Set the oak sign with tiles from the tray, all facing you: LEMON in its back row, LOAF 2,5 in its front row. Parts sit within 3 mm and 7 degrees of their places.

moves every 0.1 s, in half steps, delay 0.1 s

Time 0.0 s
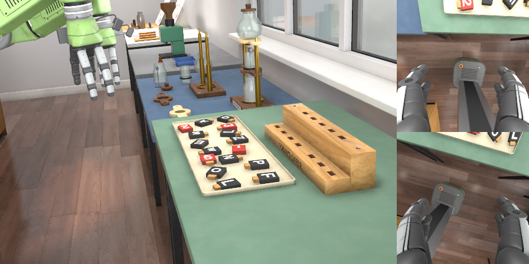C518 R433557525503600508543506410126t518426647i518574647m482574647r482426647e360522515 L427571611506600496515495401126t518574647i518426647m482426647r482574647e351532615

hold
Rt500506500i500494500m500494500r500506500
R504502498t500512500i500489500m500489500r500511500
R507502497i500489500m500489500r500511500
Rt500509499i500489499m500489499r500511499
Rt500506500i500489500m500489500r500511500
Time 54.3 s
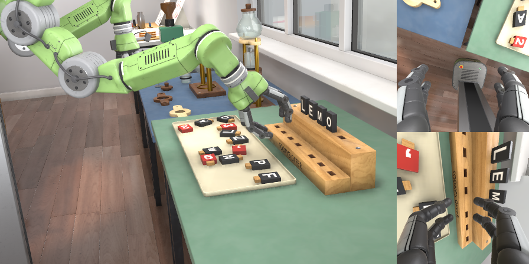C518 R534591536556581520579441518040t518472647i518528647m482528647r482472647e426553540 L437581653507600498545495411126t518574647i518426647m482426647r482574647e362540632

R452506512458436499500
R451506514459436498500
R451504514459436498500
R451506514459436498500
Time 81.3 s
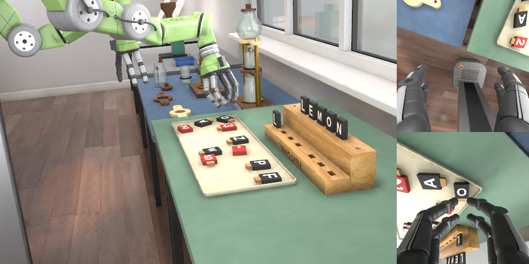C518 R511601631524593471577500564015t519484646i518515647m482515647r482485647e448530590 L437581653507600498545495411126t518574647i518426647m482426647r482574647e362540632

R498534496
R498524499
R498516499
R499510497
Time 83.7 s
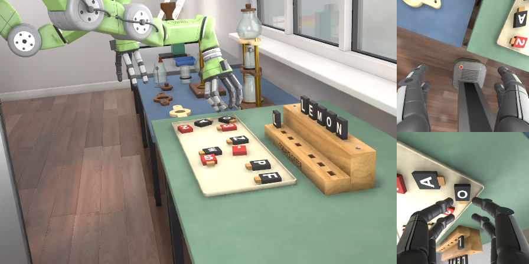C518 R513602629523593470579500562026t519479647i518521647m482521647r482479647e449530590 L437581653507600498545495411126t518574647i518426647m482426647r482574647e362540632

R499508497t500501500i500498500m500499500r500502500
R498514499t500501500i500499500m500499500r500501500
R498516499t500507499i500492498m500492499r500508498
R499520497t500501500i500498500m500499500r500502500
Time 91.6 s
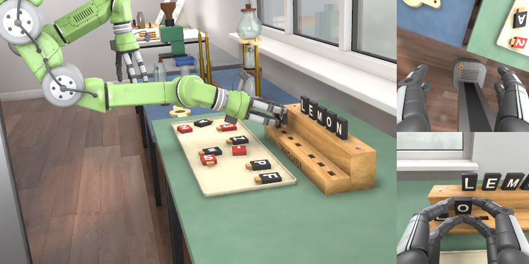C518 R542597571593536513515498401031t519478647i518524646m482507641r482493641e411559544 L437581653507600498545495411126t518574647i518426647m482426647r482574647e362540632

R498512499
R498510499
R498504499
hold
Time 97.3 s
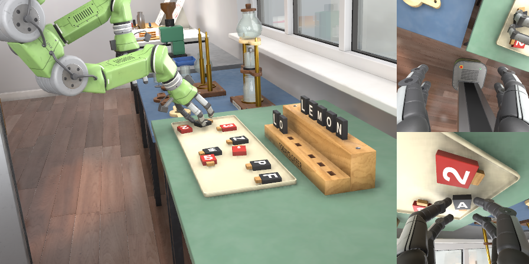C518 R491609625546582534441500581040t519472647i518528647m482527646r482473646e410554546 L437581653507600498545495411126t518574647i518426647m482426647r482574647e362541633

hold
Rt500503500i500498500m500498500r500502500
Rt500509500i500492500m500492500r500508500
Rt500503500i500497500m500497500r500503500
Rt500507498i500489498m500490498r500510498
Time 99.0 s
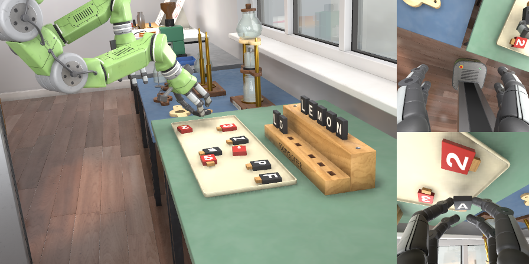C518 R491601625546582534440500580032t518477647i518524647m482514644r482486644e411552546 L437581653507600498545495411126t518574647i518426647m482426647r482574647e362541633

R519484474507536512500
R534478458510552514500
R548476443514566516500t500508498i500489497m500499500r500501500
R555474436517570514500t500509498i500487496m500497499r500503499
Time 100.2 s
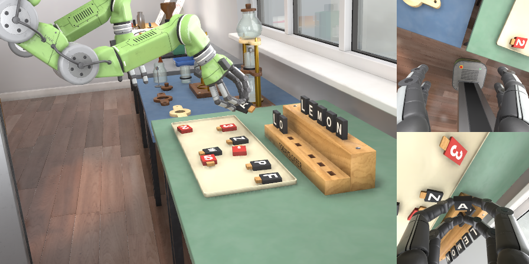C518 R522588586557582504568451555031t518477647i518524646m482507641r482493641e419548549 L437581653507600498545495411126t518574647i518426647m482426647r482574647e362541633

R535484444543566492500
R531484448546564491500
R528486452550562489500
R526488455552560488500
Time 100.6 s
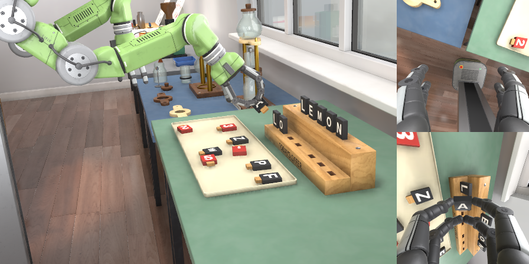C518 R529585576563578502578437505031t518477647i518524646m482507641r482493641e419548548 L437581653507600498545495411126t518574647i518426647m482426647r482574647e362541633

R525490457554558489500
R523494460556556491500
R520496461558556492500
R519500462559554493500
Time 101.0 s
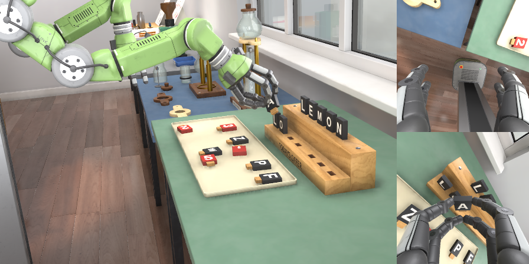C518 R536584567569572505563443447031t518477647i518524646m482507641r482493641e418549546 L437581653507600498545495411126t518574647i518426647m482426647r482574647e362541633

R521504466562552492500
R522512469562550492500
R523518472559548493500
R519520477548536495500
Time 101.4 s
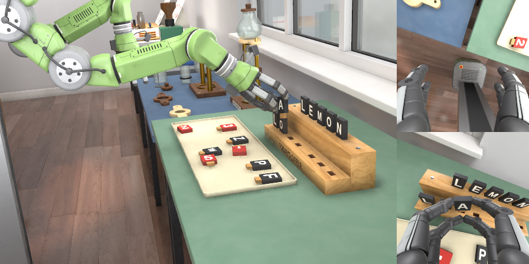C518 R542586559576564509526481405031t518477647i518524646m482507641r482493641e417550545 L437581653507600498545495411126t518574647i518426647m482426647r482574647e362541633

R515516484534524495500
R505510492518514497500
Rt500512496i500482494m500501500r500499500
Rt500508498i500488497m500506503r500494503
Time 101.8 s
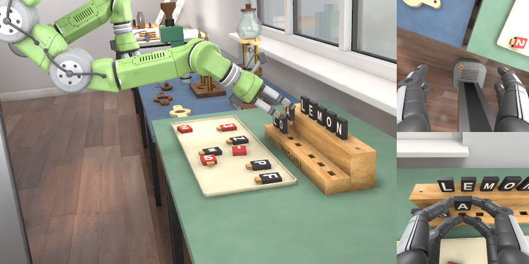C518 R544589557579561510514497401031t518477647i518524646m482507641r482493641e418551544 L437581653507600498545495411126t518574647i518426647m482426647r482574647e362541633

Rt500506498i500490497m500508503r500492503
hold
Rm500503501r500497501
R499504502499498497500
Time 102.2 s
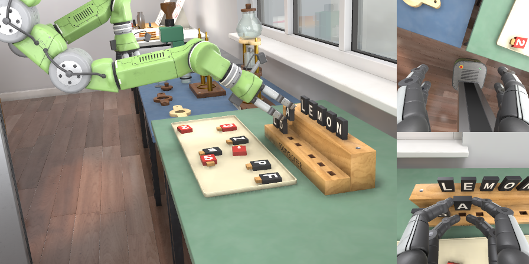C518 R544589557579561510515497401032t518476647i518524646m482514644r482486644e418551544 L437581653507600498545495411126t518574647i518426647m482426647r482574647e362541633

R497516501502498494500
R497528498503498492500
R498538499
R497536501
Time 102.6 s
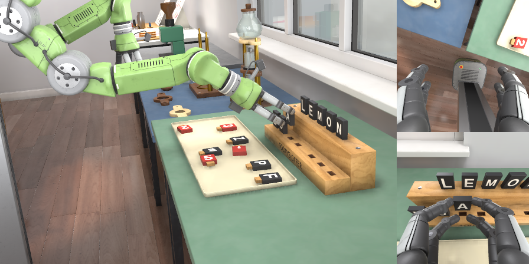C518 R544593557581558511516497401032t518476647i518524646m482514644r482486644e417552544 L437581653507600498545495411126t518574647i518426647m482426647r482574647e362541633

R497524501
R498514499
R498510499
R497506501
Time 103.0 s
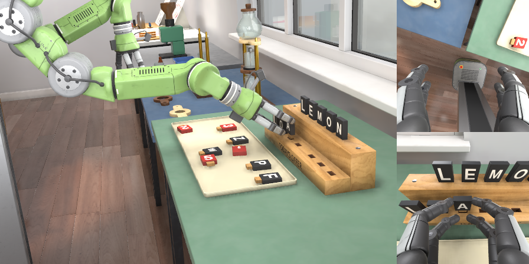C518 R544599557581558511516497401032t518476647i518524646m482514644r482486644e417554544 L437581653507600498545495411126t518574647i518426647m482426647r482574647e362541633

R497502501
R498500499
hold
hold
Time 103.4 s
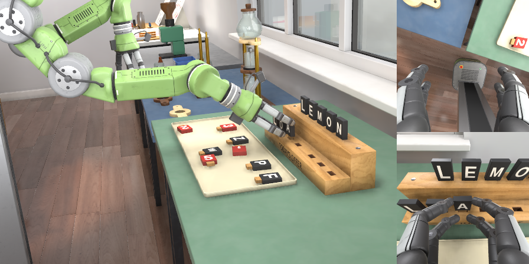C518 R544600557581558511516497401032t518476647i518524646m482514644r482486644e417554544 L437581653507600498545495411126t518574647i518426647m482426647r482574647e362541633

R498502499
R498506499t500506499i500493498
Rt500502500i500498500
R497502501t500499500i500501500m500501500r500499500
R497500501t500499500i500501500m500502500r500498500
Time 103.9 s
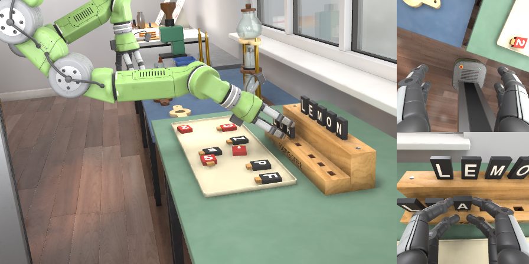C518 R544601557581558511516497401032t518476647i518524647m482514644r482486644e417554544 L437581653507600498545495411126t518574647i518426647m482426647r482574647e362541633

Rt500498499i500502499m500503500r500497500
Rt500497500i500502500m500503500r500497500
Ri500502500m500503500r500497500
Rt500498500
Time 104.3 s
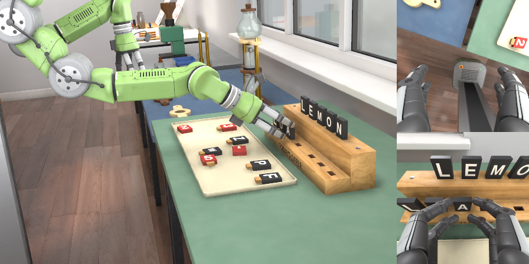C518 R544601557581558511516497401037t518474647i518526646m482517644r482483644e417554544 L437581653507600498545495411126t518574647i518426647m482426647r482574647e362541633

R497496501i500499500
R491488499
R488480497t500501500i500499500m500505501r500495501
R488476497501500506500m500506502r500494502
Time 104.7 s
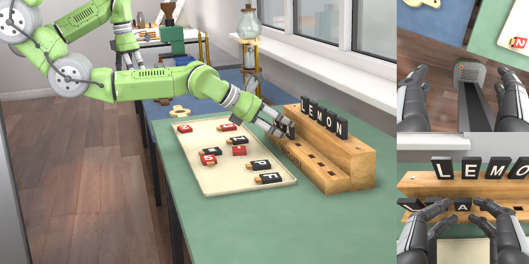C518 R543600557581558511516497401039t518472647i518527647m482518644r482482644e416554544 L437581653507600498545495411126t518574647i518426647m482426647r482574647e362541633

R489476498499500513500m500506502r500494502
R493476500498500522500t500501500m500504501r500496501
R494474501498500529500t500499500i500502500m500504501r500496501
R489468498497498534500e539480501
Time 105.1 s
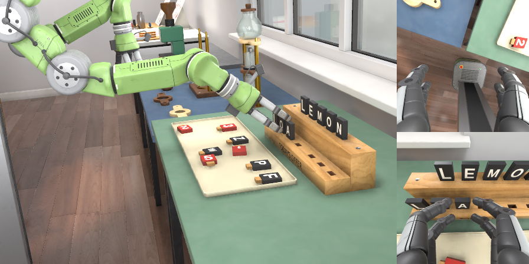C518 R541595557575565511516498401037t518473647i518526647m482524646r482476646e417552544 L437580653507600498545495411126t518574647i518426647m482426647r482574647e362541633

R481460497495498535500m500503500r500497500e538478503
R471448493492500531500
R465442492492500528500
R465452495493500522500
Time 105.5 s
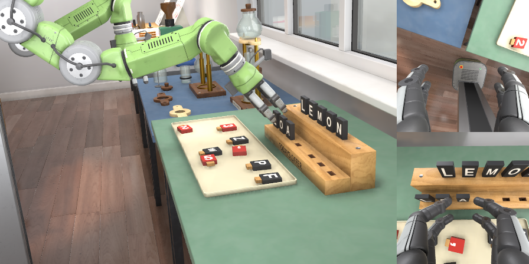C518 R536586555555583508517498401040t518472647i518528647m482528646r482472646e425545545 L437581653507600498545495411126t518574647i518426647m482426647r482574647e362540632

R476464497497500512500
R488480500498500506500
R496492500
hold
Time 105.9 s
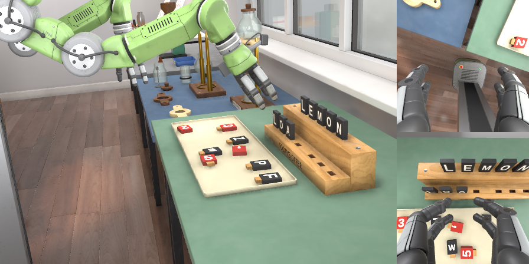C518 R532579555549587506517497401040t518472647i518528647m482528646r482472646e426542545 L437581653507600498545495411126t518574647i518426647m482426647r482574647e362540632

hold
R498504477501500510500t500503500i500497500m500498500r500502500
R498510454502500523500t500509500i500492500m500492500r500508500
R498518432502502534500t500512500i500488500m500488500r500512500
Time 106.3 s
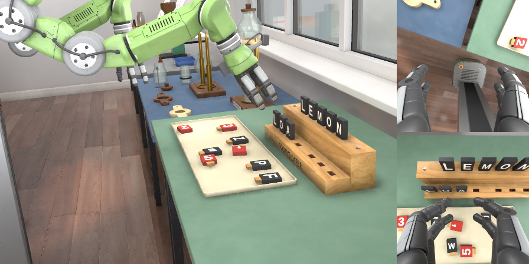C518 R531580553545589506517498402040t518472647i518528647m482528646r482472646e428541545 L437581653507600498545495411126t518574647i518426647m482426647r482574647e362540632

R499524416500502545500t500506500
R499528412499502549500t500505500i500495500m500495500r500505500
R499528412499502549500t500502499i500498499
R497530412496504547500t500507498i500493498m500493498r500507498
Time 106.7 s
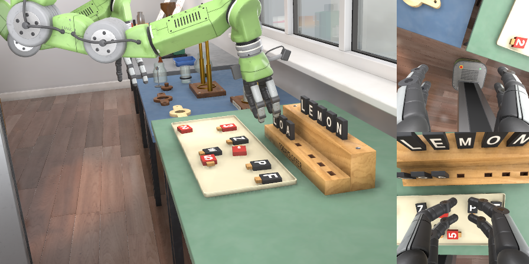C518 R531586536516599506516504401019t518482647i518517647m482517646r482483646e445533540 L437580653507600498545495411126t518574647i518426647m482426647r482574647e362540632

R493530415493504545500t500502499i500497499m500498499r500502499
R491532421489502540500t500505498i500492497m500492497r500508497
R491532428486502534500t500497501i500502501m500502501r500498501
R493528448489502521500
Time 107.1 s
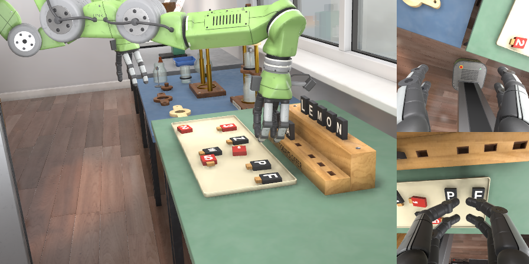C518 R529593517481598502512505401010t518487645i518513645m482513645r482487645e465523531 L437580653507600498545495411126t518574647i518426647m482426647r482574647e362540632

R495522471492502512500
R496510488t500499501
hold
hold
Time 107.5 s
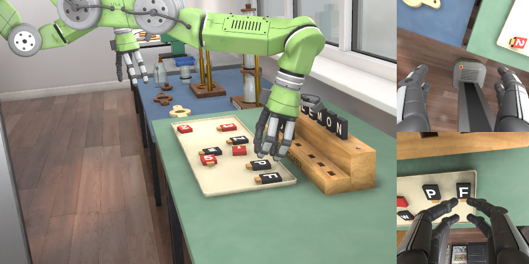C518 R527598509469595498510501401015t518484646i518515646m482515646r482485646e474519528 L437580653507600498545495411126t518574647i518426647m482426647r482574647e362540632

Re499522502
Re496520502
hold
hold
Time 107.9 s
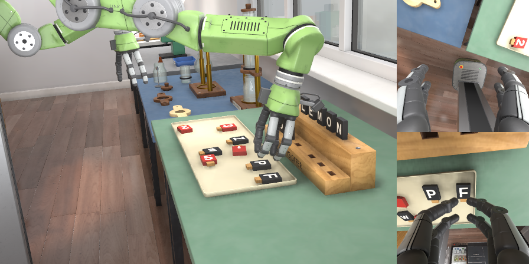C518 R527598509469595497510500401015t518485647i518515646m482515646r482485646e473522528 L437580653507600498545495411126t518574647i518426647m482426647r482574647e362540632

hold
hold
R496498502
hold
R496498502
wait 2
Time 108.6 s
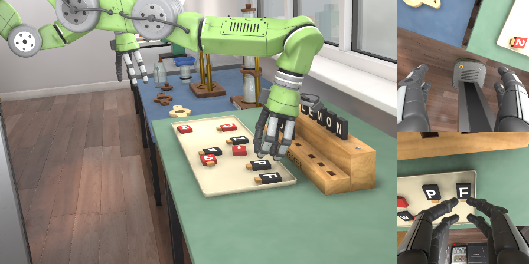C518 R527598509469595497510500401015t518485647i518515646m482515646r482485646e473522528 L437580653507600498545495411126t518574647i518426647m482426647r482574647e362541632

R496522500
R492546497
R492542497e508504498
R497526498498498499500
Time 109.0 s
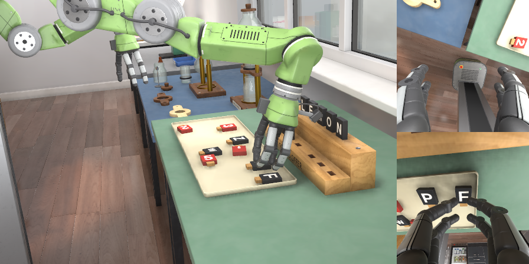C518 R526605509469595497510500401015t518485647i518515646m482515646r482485646e473524528 L437580653507600498545495411126t518574647i518426647m482426647r482574647e362541632

R497516501
R498510503500500500500
R496502510
R493502515
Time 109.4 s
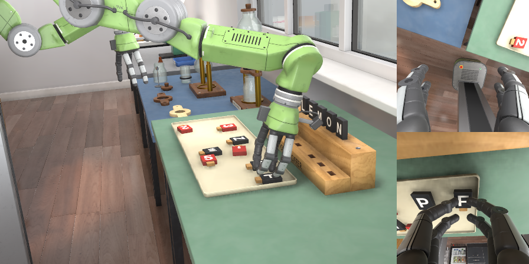C518 R526608509469595497511500401014t518485647i518515646m482515646r482485646e475524528 L437580653507600498545495411126t518574647i518426647m482426647r482574647e362540632

R491502518
R489502517
R491502511t500498500
R494500506
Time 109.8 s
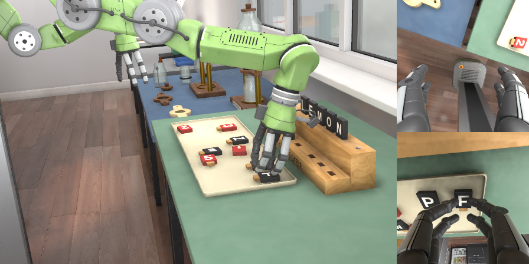C518 R526608512469595496511500401014t518486646i518516646m482515646r482485646e473525530 L437580653507600498545495411126t518574647i518426647m482426647r482574647e362540632

R496492502
R497482501t500497500i500504501m500503500r500497500
R506472502t500492500i500509500m500509500r500491500
R511470502t500489500i500512500m500512500r500488500
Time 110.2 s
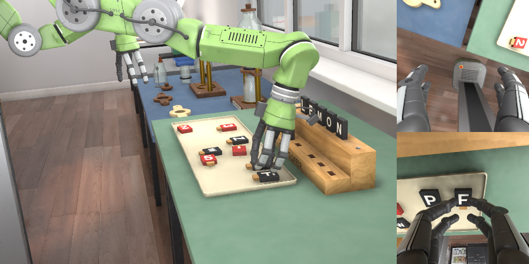C518 R526605512469595497511500401021t518481647i518518647m482518646r482482646e473524530 L437580653507600498545495411126t518574647i518426647m482426647r482574647e362540632

R508480503
hold
hold
hold
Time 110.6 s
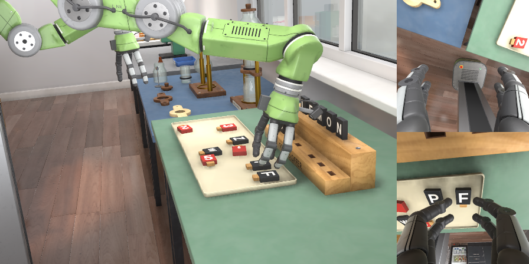C518 R528603512469595497511500401039t518472646i518528646m482527646r482473646e474522530 L437580653507600498545495411126t518574647i518426647m482426647r482574647e362540632

hold
R500504500
R500514500501502498500e504510498
R499522502
R497526501
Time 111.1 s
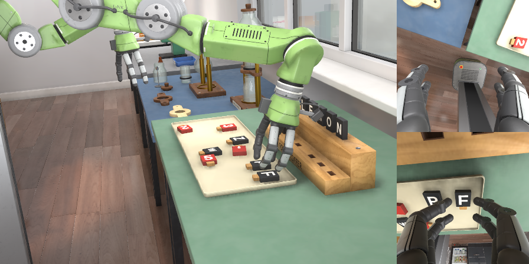C518 R528605512469595497510501400040t518472646i518528646m482528646r482472646e475523529 L437581653507600498545495411126t518574647i518426647m482426647r482574647e362541632

R499520502
R497518501
R497512501498500499500
R497508501
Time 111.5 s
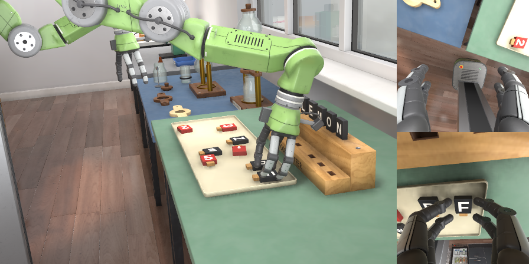C518 R528611512469595497510500400040t518472646i518528646m482528646r482472646e476524529 L437580653507600498545495411126t518574647i518426647m482426647r482574647e362541632

hold
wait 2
Rt500505500i500495500m500495500r500505500
Rt500510500i500490500m500490500r500510500
Rt500503499i500495499m500495499r500505499
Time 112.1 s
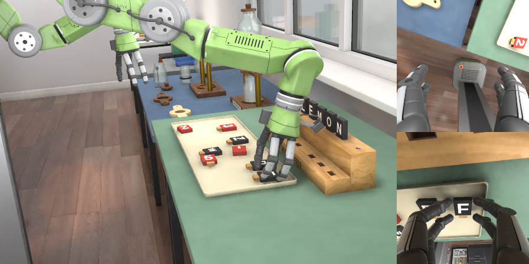C518 R528611512470595497510500400036t518475647i518526646m482526646r482474646e476524529 L437580653507600498545495411126t518574647i518426647m482426647r482574647e362541632

Rt500507498i500488497m500490497r500510497
Rt500511495i500482493m500486494r500514494
Rt500510496i500485495m500489496r500510496
R496494502t500506498i500492498m500499500r500501500e497504501
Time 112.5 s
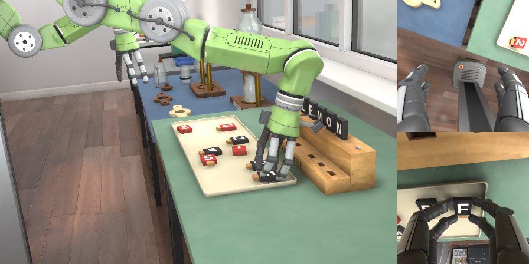C518 R528611512470595497510500400032t518476646i518524646m482516644r482484644e476524529 L437580653507600498545495411126t518574647i518426647m482426647r482574647e362541632

R496486502t500504499i500494499m500507503r500493503e494504501
R497468501e493500500
R497450501
R497454501r500499500
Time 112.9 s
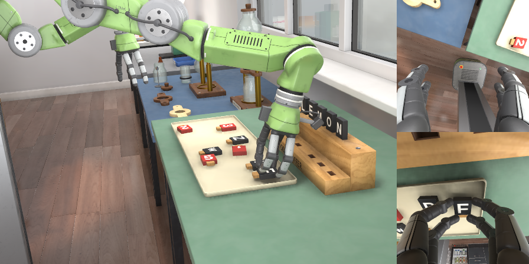C518 R528606512470595497510500400032t518476646i518524646m482516645r482483645e474524530 L437580653507600498545495411126t518574647i518426647m482426647r482574647e362540632

R496476500t500506498i500491497m500498499r500502499
R497492501t500505499i500493498m500500499r500500499
hold
Rr500499501
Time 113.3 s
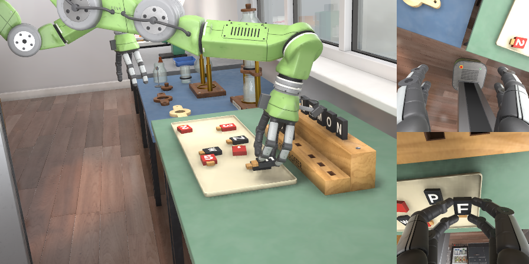C518 R528602512470595497510500400032t518476646i518524646m482516644r482484644e474524530 L437580653507600498545495411126t518574647i518426647m482426647r482574647e362540632

Rm500501501
R496496502501500498500
R502490508504500486500
R511484516508498472500
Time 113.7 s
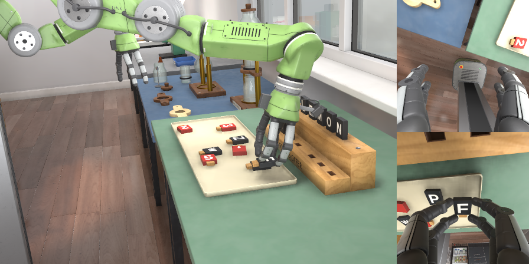C518 R528602513471596498510501400032t518476646i518524646m482518645r482483645e471525530 L437580653507600498545495411126t518574647i518426647m482426647r482574647e362540632

R523482531512498451500t500506498m500499499r500501499
R531480544516498434500i500492498m500498499r500502499
R532480554517498425500t500508497i500490497m500496498r500504498
R533482556516500420500t500509497i500488496m500495498r500505498
